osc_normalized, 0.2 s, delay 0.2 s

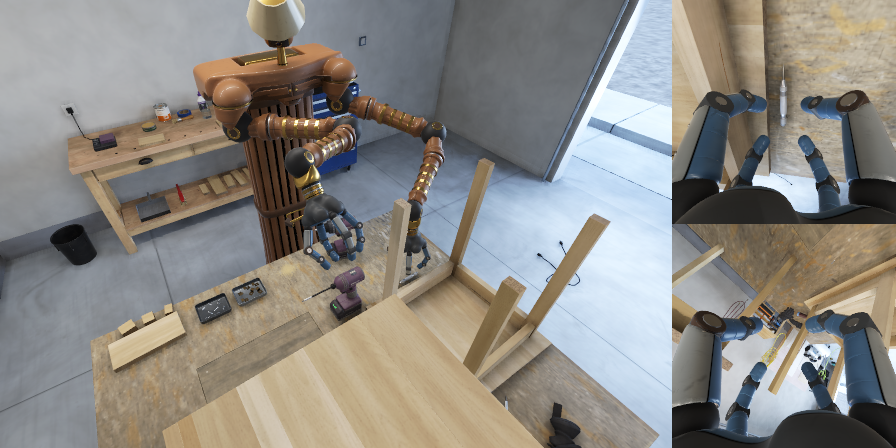R 847 -222 523, 69 5 -72, -5 100 2, 88, tips 0 -53 178, 54 0 178, 0 54 178, -54 0 179. L 706 206 93, 11 0 -99, -67 -73 -8, 72, tips 0 46 179, 46 0 179, 0 -46 179, -46 0 179. Camera 1406 -569 1225, -64 38 -66, 52 85 -2

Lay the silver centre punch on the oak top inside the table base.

[0.000, 0.000, 0.000, 0.000, 0.000, 0.000, 0.10, 0.000, 0.000, 0.000, 0.000, 0.000, 0.000, 0.000, 0.000, 0.000, 0.000, 0.000, 0.000, 0.000, 0.000, 0.000, 0.000, 0.000, 0.000, 0.26, 0.000, 0.000, 0.000, 0.000, 0.000, 0.000, 0.000, 0.000, 0.000, 0.000, 0.000, 0.000]
